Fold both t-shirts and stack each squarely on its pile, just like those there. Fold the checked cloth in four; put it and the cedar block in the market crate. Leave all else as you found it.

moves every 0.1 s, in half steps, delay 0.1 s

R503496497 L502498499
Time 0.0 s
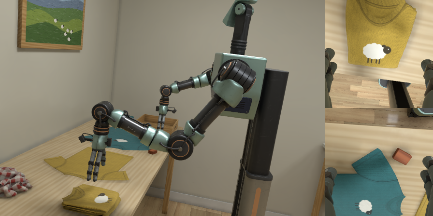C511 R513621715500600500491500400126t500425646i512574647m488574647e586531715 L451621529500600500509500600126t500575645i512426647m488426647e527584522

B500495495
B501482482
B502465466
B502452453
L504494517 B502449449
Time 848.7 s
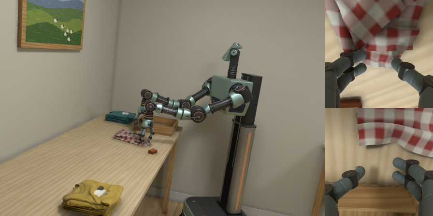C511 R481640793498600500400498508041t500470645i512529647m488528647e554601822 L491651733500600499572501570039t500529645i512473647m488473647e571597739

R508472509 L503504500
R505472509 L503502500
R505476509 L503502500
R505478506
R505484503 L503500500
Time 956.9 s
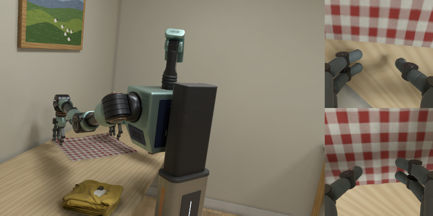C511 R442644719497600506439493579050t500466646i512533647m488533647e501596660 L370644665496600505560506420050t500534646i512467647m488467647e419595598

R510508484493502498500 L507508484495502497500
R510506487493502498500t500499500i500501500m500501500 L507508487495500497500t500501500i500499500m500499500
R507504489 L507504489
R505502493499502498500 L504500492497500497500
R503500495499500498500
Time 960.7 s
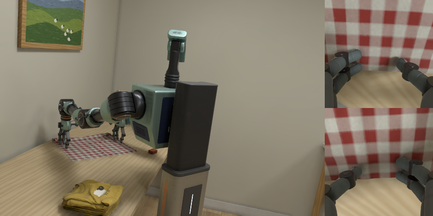C511 R446654731500600500440500580051t500465646i512534647m488534647e504596675 L374653678500600500560500420052t500535646i512466647m488466647e422593613

hold
hold
hold
R503500497 L503502497
R503504497 L503504497
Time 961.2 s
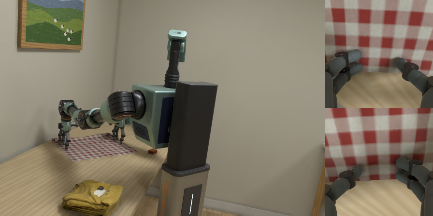C511 R446654731500600500440500580051t500465646i512534647m488534647e504596675 L374654678500600500560501420052t500535646i512466647m488466647e422594613

R503506497 L503504497
R503506497 L503504497
R503508497 L503508497
hold
hold
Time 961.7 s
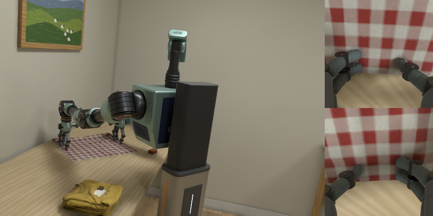C511 R446655731500600501440499580052t500465646i512534647m488534647e504595676 L374655678499600501560501420052t500535646i512466647m488466647e422593613

hold
Rm500501500
Ri500501500 L503508497m500499500
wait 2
Rt500503500i500498500m500499500 Lt500497500i500502500m500502500
Rt500507499i500495500m500495500 Lt500493498i500505499m500505499
Rt500514497i500490498m500490498 Lt500486497i500510498m500510498
Rt500520495i500484497m500484497 L502506496499500498500t500480495i500516497m500515497
R505506496499500498500t500520494i500483496m500483496 Lt500480494i500517496m500517496
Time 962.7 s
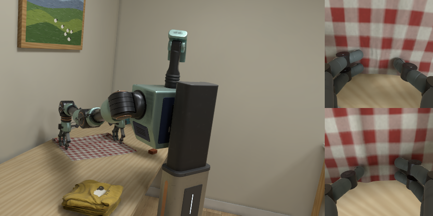C511 R446655731499600501440499580036t500474644i512528645m488528645e504596676 L374655678499600501560501420036t500525643i512472645m488472645e422593613

Rt500512497i500488498m500489498 L503504495t500487497i500512498m500512498
R505504496t500503500i500495500m500495500 L505504496t500512505i500493504m500493504
R503496497500500500500t500498503i500499502m500499502 L503496497i500487505m500487505
Ri500499502m500499502 Li500485505m500484505
Rt500500501i500498501m500498501 Lt500508502i500488503m500488503
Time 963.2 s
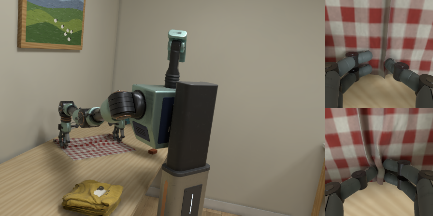C511 R446655731500600500440500580011t500487642i512515644m488515644e504595676 L374655678500600500560500420029t500523645i512477646m488477646e422592614

Rt500503500i500497500m500497500 Lt500505501i500491502m500491502
Ri500497500m500497500 L503506495t500502500i500493501
Lt500499500
Rt500500501m500499501 Li500496500m500496501
Ri500500501 Li500498500m500497501
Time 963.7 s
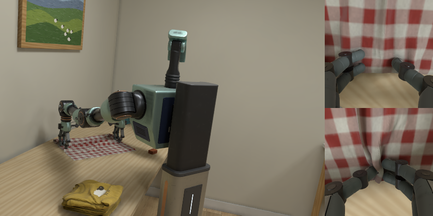C511 R446655731500600500440500580007t500488643i512512645m488513645e504595676 L374655678500600501560501420041t500528646i512470648m488471647e422592613

Rt500499501m500500501 Li500499500m500498501
Li500500501
Rt500499501i500501501 Li500501500m500499500
Rt500499501m500501501 Li500502500
Lt500500499m500500501
Lt500499499i500504499m500502500
Lt500496499m500503499
Lt500491498i500507498m500507498
Rt500498501 Lt500485496i500511497m500512497
L503506495t500479492i500516495m500517495
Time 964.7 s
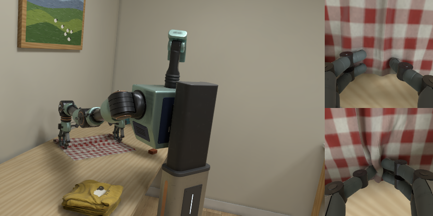C511 R446655731500600500440500580008t500487644i512512646m488512646e504595676 L374655678499600501560501420032t500523645i512474646m488474646e422592614

Lt500482493i500515496m500515496
Lt500490497i500510498m500509498
L503500497t500499502i500504501m500503501
L503502497t500504504i500499502m500500502
Lt500505504i500497503m500498503
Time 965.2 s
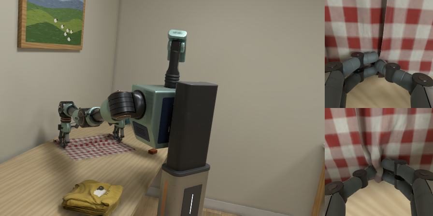C511 R446655731500600500440500580009t500487645i512512646m488513646e504595676 L374656678500600500560500420000t500504639i512492642m488491642e422592614

L503506495t500505504i500496503m500497503
Lm500496503
Lt500504502i500496502
Lt500506503i500495502m500495502
Lt500509503i500494502m500493502
Lt500512504i500493503m500492503
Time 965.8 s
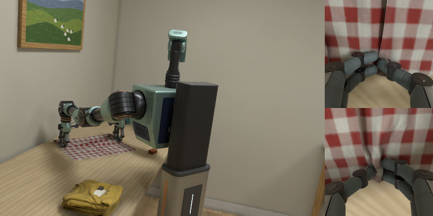C511 R446655731500600500440500580009t500487645i512512646m488513646e504595676 L374656678500600500560501420000t500507642i512490644m488491644e421591614

L503508495t500512503i500493502m500492502
Lt500512503i500492502m500492502
Lt500512504i500492503m500492503
Lt500512504i500492503m500492503
L505508493t500508503i500496502m500496502
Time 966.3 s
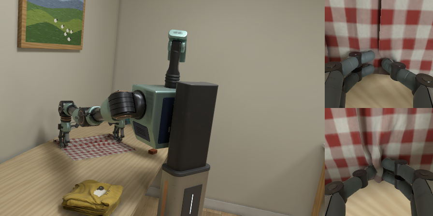C511 R446655731500600500440500580009t500487645i512512646m488513646e504595676 L374655678500600500560501420012t500514644i512485646m488485645e421591614

Lt500501501i500500501m500499501
Lt500495499i500503499m500503499
L503508495t500493498i500505499m500505499
Lt500493498i500505499m500505499
Lt500492497i500507498m500507498
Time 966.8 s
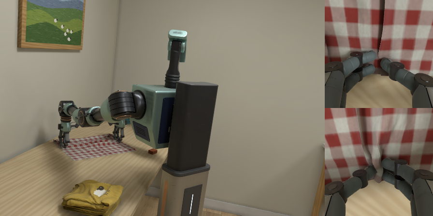C511 R446655731500600500440500580009t500486645i512512646m488513646e504595676 L374655678500600500560500420004t500510643i512489645m488488645e421592614

Lt500492497i500507498m500507498
Lt500492497i500507498m500507498
L505506496t500496499i500504499m500504499
Lt500499500i500502500m500502500
L503506495t500501501i500500501m500500501
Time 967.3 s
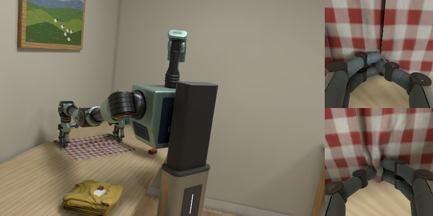C511 R446655731500600500440500580009t500486645i512512646m488513646e504595676 L374656678500600500560500420000t500503641i512495643m488494643e421592614

Lt500503503i500498502m500498502
L505508493t500502502
Lt500500501i500500501m500500501
Lt500499500i500502500m500502500
Lt500492496i500508497m500508497
L503508495t500484490i500514493m500514493
Lt500483490i500514493m500514493
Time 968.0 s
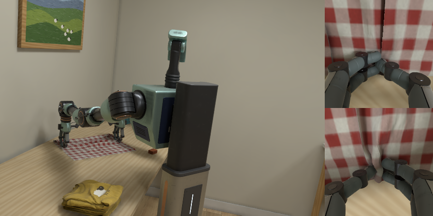C511 R446655731500600500440500580009t500486645i512512646m488513646e504595676 L374656678500600500560501420000t500502641i512496644m488496644e421592614

hold
hold
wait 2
L503502497
L505504496
L503502495
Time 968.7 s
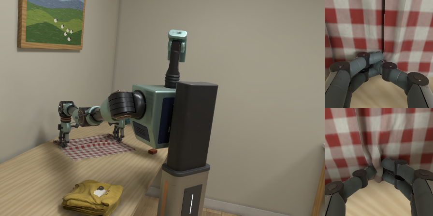C511 R446655731500600500440500580009t500486645i512512646m488513646e504595676 L374656678500600500560500420000t500500640i512498643m488497643e421591614

L505498493
L503496495
L503494497m500512494
L503492497t500492496i500508497m500508497
L505490496t500504502i500498501m500499501
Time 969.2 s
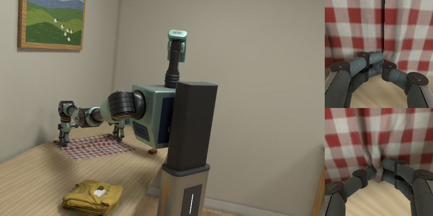C511 R446655731500600500440500580009t500486645i512512646m488513646e504595676 L374655678500600500560500420000t500500641i512498643m488497643e422592614

L506492492t500512505i500491503m500492503
L508492491t500513504i500490502m500491502
L510496490t500512503i500490502m500491502
L511494488m500495501
L510496490t500505501i500495501m500496501
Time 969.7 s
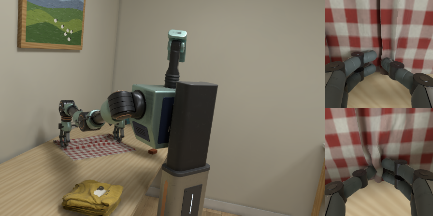C511 R446655731500600500440500580009t500486645i512512646m488513646e504595676 L376654676500600500560500420010t500514645i512487646m488487646e423598612

L506496492501500502500i500497500m500497500
L503500495t500502500
hold
L502502499
L502504499
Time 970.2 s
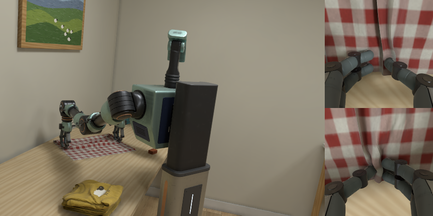C511 R446655731500600500440500580009t500486645i512512646m488513646e504595676 L376654675499600501560501420016t500517645i512484646m488484646e424600611

hold
L502500499
L502500499
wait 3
R503504497
Ri500502501 L502502499
Rt500498501m500502501 L502504499
R503506497 Lt500500501
L502506499
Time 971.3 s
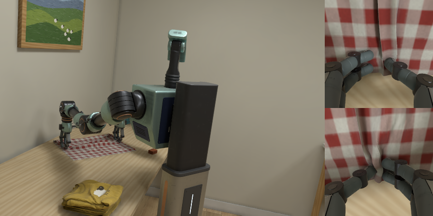C511 R446655731500600500440500580009t500486645i512513646m488513646e504595676 L376655675499600500560501420016t500517645i512484646m488484646e424600611

Rt500497501i500503501m500502501
L502506499
Rm500503501
Rt500497501i500503501
Rt500496501i500504501
Rm500503501
L502500499t500501500
hold
Ri500503501m500504502 L502496499
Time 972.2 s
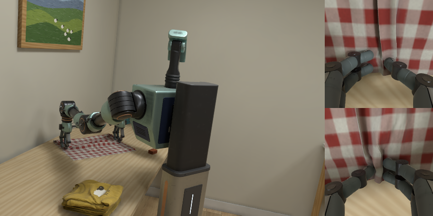C511 R446655731500600500440500580012t500484645i512514646m488514646e504595676 L376655675499600500560501420016t500517646i512484646m488484646e424600611

Rt500497502 L502488499
Ri500503501 L502482499
L502480499
L502482499t500502500i500498500m500498500
Rt500498501 L502486499
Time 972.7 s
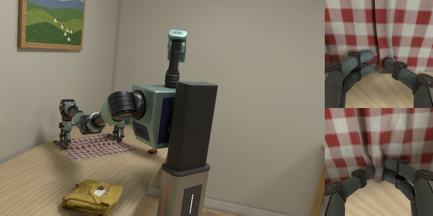C511 R446655731500600500440500580014t500484646i512516647m488514647e504595676 L376652675499600501560501420017t500517645i512484646m488484646e424600611

L501490502t500506500i500494500m500494500
Ri500501500 L501494502
L500494500t500507500i500492500m500492500
Ri500500501 L502494499t500506500i500494500m500494500
Ri500499500 L500494500t500507500i500493500m500493500
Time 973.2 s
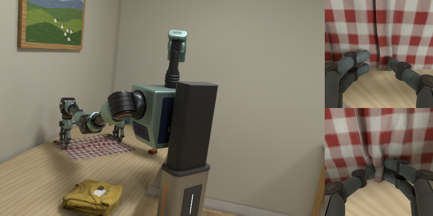C511 R446655731500600500440500580014t500484646i512516647m488514647e504595676 L376650675499600500560501420030t500524646i512478646m488477646e424599611

Rm500503501 Lt500506500i500494500m500494500
L500496500t500507500i500493500m500493500
Li500494500m500494500
L500498500t500505500i500494500m500494500
Ri500499500 L500498500499500498500
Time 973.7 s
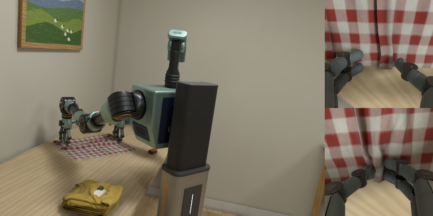C511 R446655731500600500440500580014t500484646i512515647m488515647e504595676 L376649675499600501560501420050t500534646i512467647m488467646e424598611

Rt500498500 Li500498500m500498500
Rm500503500
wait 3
Rt500497501i500501500m500504501
Ri500502500
R503506495t500495501i500504500m500506501
R503504495t500494501i500504500
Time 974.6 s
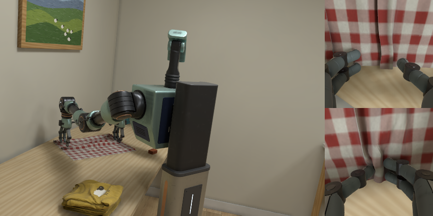C511 R446655731500600500440500580016t500483645i512516646m488517646e504595676 L376649675500600500560500420055t500537646i512464647m488464646e423597612

Rt500492501i500506500m500507501
Rt500493501i500504500m500506501
Rt500492500i500503500m500507500
Rm500506500
Rt500493500i500503500m500507500
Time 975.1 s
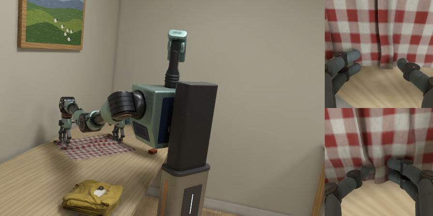C511 R446655731500600500440500580028t500476645i512521646m488522646e504595676 L376649675500600500560500420055t500537646i512464647m488464646e423597612

Rm500506501
R503504497t500494501i500505501m500507502
Rt500496501i500505501
Rt500501500i500499500m500501500
Rt500507498i500495499m500496499
Rt500512497i500491498m500492498
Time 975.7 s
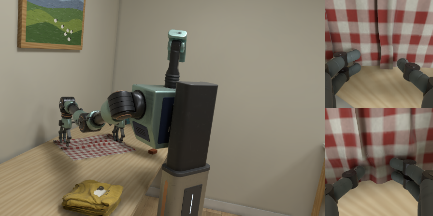C511 R446655731500600500440500580038t500470646i512524647m488526646e504595676 L376649675500600500560500420055t500537646i512464647m488464646e423597612

Rt500512497i500491498m500491498
Rm500494499
R505502496t500501500i500500501m500499500 L503498497
R505502496t500493502i500507502m500505502
Rt500490503i500511502m500508502
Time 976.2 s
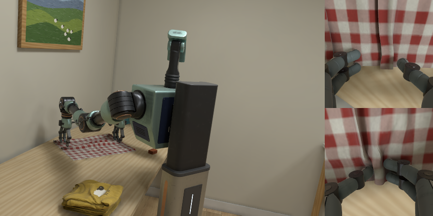C511 R446655731500600500440500580017t500482643i512515645m488518644e504595676 L376649675500600500560500420055t500537646i512464647m488464646e423598612

R505504496t500490502i500512502m500509502
Rt500492502i500511502m500508502
Rt500493502i500509501m500507502
Rt500494502i500508501m500506502
Rt500493501i500508501m500507501
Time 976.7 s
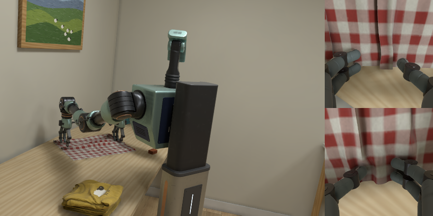C511 R446655731500600500440500580038t500472645i512528646m488526646e504595676 L376649675500600500560500420055t500537646i512464647m488464646e423597612

R505506496t500493501m500507501
Rt500492501i500506501m500509501
R503504497
Rt500493501i500505501m500508501
Ri500505500
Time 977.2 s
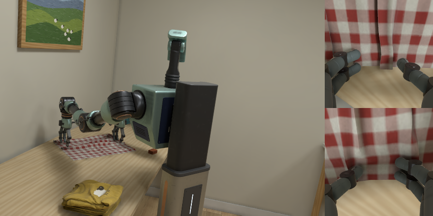C511 R446655731500600500440500580051t500465646i512533647m488533647e504595676 L376649675500600500560500420055t500537646i512464647m488464646e423597612

Rt500496500
Ri500503500
Rt500502499i500498500m500499500
Rt500509498i500493499m500495499
Rt500514497i500489498m500491498
Rt500513497i500489498m500490498
Rt500507499i500493499m500493499
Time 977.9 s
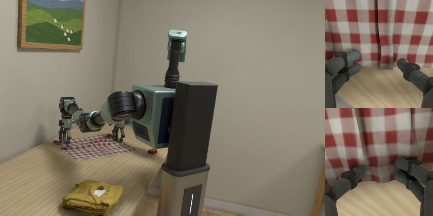C511 R446655731500600501440499580041t500472644i512530646m488529646e504595676 L376649676500600500560500420055t500537646i512464647m488464646e423597612

Rm500496501
Rt500499501i500499501
R505500496t500498501m500500501
Rt500498502
Rt500498501i500501501m500501501 L502502499
Rt500498501 L502506499t500499500i500501500m500501500
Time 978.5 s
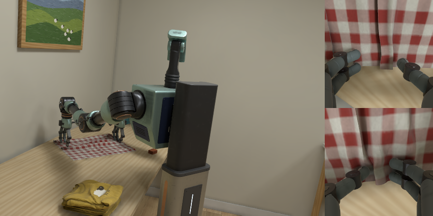C511 R446655731500600501440500580029t500477644i512524646m488523645e504595676 L376649675500600500560500420055t500537646i512464647m488464646e423598612

L502512499t500496500i500503500m500502500
L502514499501500502500t500498500i500502500
L503516497t500497500i500502500m500502500
L504512499t500501500m500501500
L504508499
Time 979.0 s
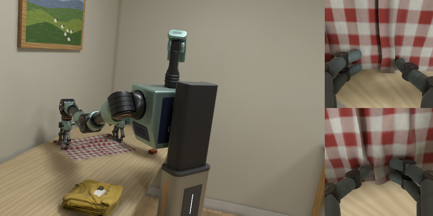C511 R446655731500600500440500580030t500476645i512524646m488523646e504595676 L375653676500600501560501420051t500534646i512466647m488466647e424598611

L502502499t500501500
hold
hold
hold
Rt500503500i500498500m500498500 L502500499
R505504496t500505499i500496499m500496499 L502504499
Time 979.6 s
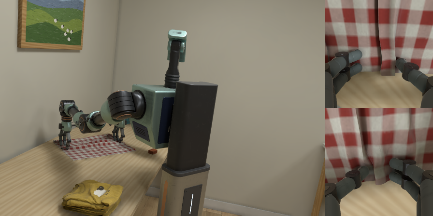C511 R446655731500600500440500580030t500477645i512524646m488523646e504595676 L376654676500600500560501420051t500535646i512467647m488466647e424598611

R505506496 L503506497
Ri500497500m500497500 L503506497
Rt500500501i500499501m500499501 L502506499
R503506497t500499501i500500501m500501501 L502508499
Rm500501501 Li500499500
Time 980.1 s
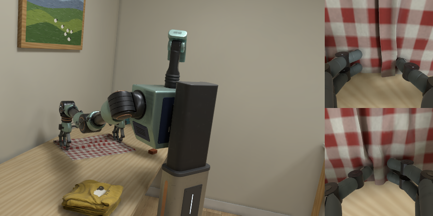C511 R446655731500600501440499580022t500481644i512520646m488520645e504595676 L376655676499600501560501420052t500535646i512467646m488467646e423598611

Lt500499500i500499500
R503508497t500498501
hold
Lt500499500
Ri500501501
Lt500498500
hold
Lt500497500i500501500m500502500
Rt500502500i500498500m500498500 L503508497t500495499i500503500m500503500
Rt500506498i500495499m500495499 Lt500490498i500507499m500507499
Rt500508498i500493499m500494499 Lt500487497i500510498m500510498
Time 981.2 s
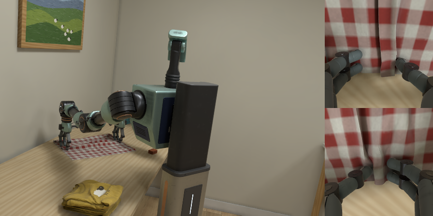C511 R446655731500600501440499580022t500480644i512520646m488519646e504595676 L376655676499600501560501420050t500534645i512467646m488467646e423598611

Rt500507498i500494499m500494499 Lt500489498i500510499m500510499
hold
Rt500501500 L506506495t500498500
Rt500499501i500500501m500500501 L506506492499502498500t500501501i500501501m500501501
Lt500504502i500498501m500498501
